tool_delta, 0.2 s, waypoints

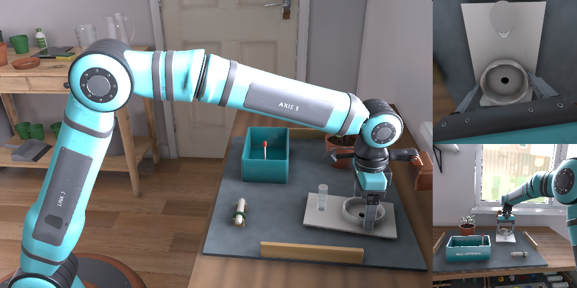R 307 597 739, 0 100 0, 9 0 100, 92. Camera 633, -3 48 88, 100 6 0

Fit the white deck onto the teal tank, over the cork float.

R500500499500500500494
